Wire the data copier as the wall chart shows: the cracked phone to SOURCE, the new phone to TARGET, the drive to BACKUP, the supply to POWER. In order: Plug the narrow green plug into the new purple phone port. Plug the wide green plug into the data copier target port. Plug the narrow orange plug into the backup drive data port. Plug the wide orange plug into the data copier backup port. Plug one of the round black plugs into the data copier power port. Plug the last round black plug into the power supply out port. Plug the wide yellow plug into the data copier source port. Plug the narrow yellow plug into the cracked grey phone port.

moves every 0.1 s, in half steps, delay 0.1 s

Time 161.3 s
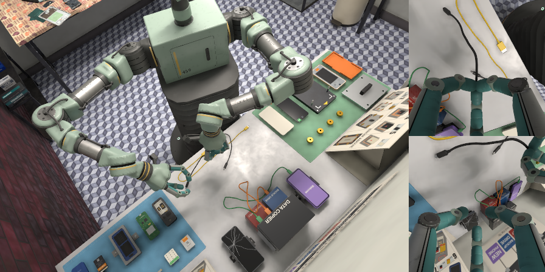C560 R458726328565576495576435493032t500476646i521512646m479512647e361670367 L483735362495599491445504584000t500506633i507495634m493495634e551664390

L501370506490528501500
L502370504490528501500e508438529
Re507494497 L502372504488530500500e508446529
L507376504487532501500
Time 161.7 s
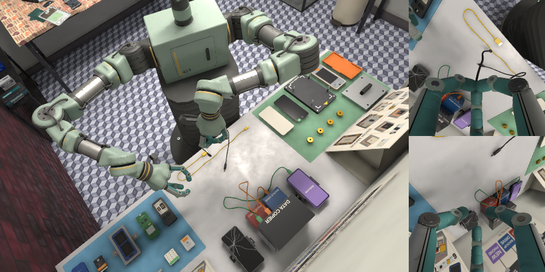C560 R458726328565576495576435493032t500476646i521512646m479512647e361670367 L483711362492599486461510591000t500506633i507495634m493495634e553650396

L511380505487532501500
L518386505487532501500
R506498509 L522394507487532499500
R533498530 L532406506487532499500
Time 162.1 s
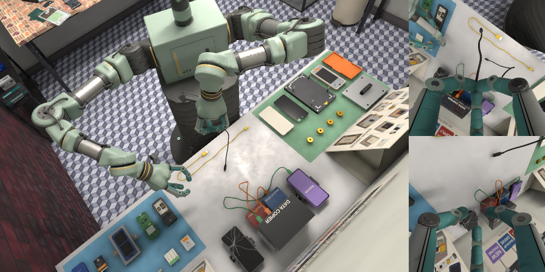C560 R458726328565576495576435493032t500476646i521512646m479512647e361669367 L485690363488597480480517596000t500506633i507495634m493495634e556641402

R565498555499500502500 L540416509487532499500
R589498573 L553426510487532499500e542500527
R594496579 L561438512485532498500
R593498581 L570450513485532498500
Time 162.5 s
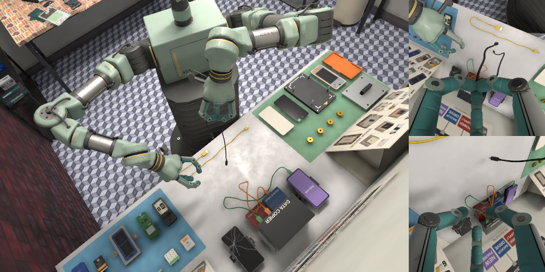C560 R469726337564577495576436493032t500476646i521512646m479512647e366666364 L492676364484596475500525597000t500506633i507495634m493495634e561637408

R592496579 L575460512483530497500
R592498579 L581470514483530497500
R593498578500500500500 L583476515484530495500
R593498578 L581482514484532495500
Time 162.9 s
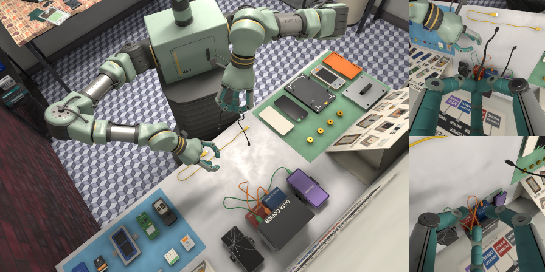C560 R486726350564577494576436493032t500476646i521512646m479512647e380659359 L505669365480593469518535592000t500506633i507495634m493495634e572640415

R589498576 L577486513484530495500
R578498568 L568492512484530495500e551548525
R563498557 L559492511484530495500e544548521
R539498536 L547494508484530495500
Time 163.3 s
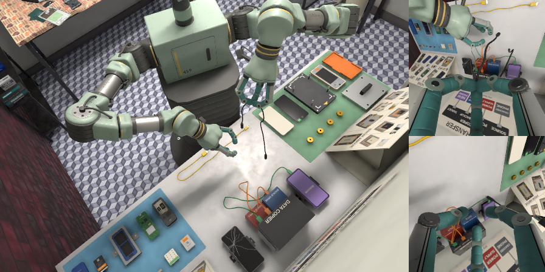C560 R501726363564577495577436494032t500476646i521512646m479512647e397656355 L519667367477590464537543583000t500506633i507495634m493495634e583646421

L538494507484528495500
L526496507485526493500
L516496505487522494500
L507498504492516497500
